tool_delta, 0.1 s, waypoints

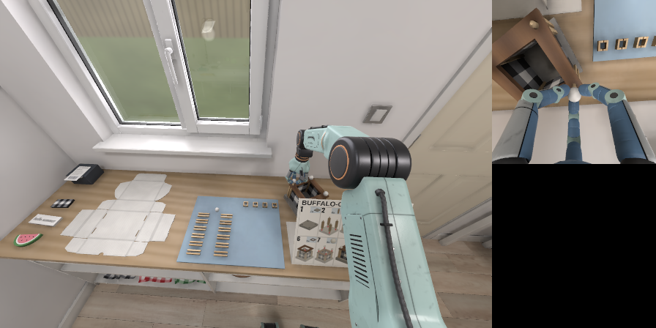R 244 627 543, -1 100 1, -79 -1 61, 16, tips 0 -16 146, 14 8 145, -14 8 145. Base. Camera 790, 0 69 73, 100 0 0

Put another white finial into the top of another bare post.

R498501514500500500485t500512494i487492493m514491492 B500500500
